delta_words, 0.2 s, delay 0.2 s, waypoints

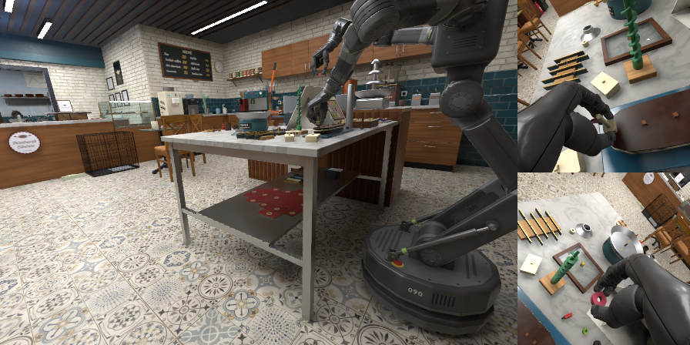R 328 -179 1258, 0 100 -1, -93 0 37, 17, tips 15 27 125, 24 59 126, 6 61 125, -10 43 56, -22 42 51. L 273 57 1059, 12 97 22, 87 0 -49, 15, tips 14 -29 125, 24 -58 126, 6 -60 125, -10 -43 56, -22 -42 51. Base. Camera 934, -1 27 96, 100 4 0

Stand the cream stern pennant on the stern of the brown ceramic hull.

R right 0 tipaway 0 close 15t502512497i498493497m500495498r500500500l500500500 L down 4 cw 1 close 15t502491498i499507497m500501499r500500500l500500500 B500500500
